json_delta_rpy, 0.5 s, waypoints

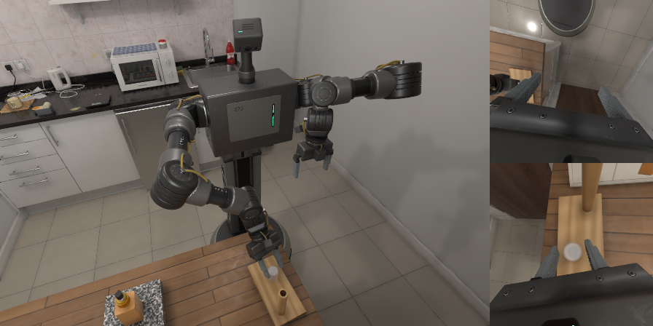R 558 -91 69, 54 17 -82, 29 -96 0, 50. L 365 130 292, 0 0 -100, 0 100 0, 110. Base. Camera 955 -294 899, -74 22 -63, 31 95 -4

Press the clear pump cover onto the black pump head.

{"right": {"position": {"x": 0.5, "y": -0.5, "z": -27.4}, "rotation": {"roll": 0.0, "pitch": -0.1, "yaw": 0.0}, "grip": 0.23}, "left": {"position": {"x": 0.4, "y": -0.2, "z": -0.1}}, "base": {"forward": 0.2, "left": 0.0, "turn_left": 0.0}}
